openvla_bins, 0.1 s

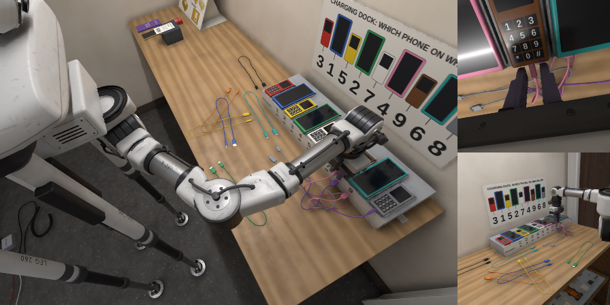R 330 59 698, 14 55 82, 44 71 -55, 19. Base. Camera 737, -13 -55 -82

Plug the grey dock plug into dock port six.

125 125 123 128 128 128 62 128 128 128
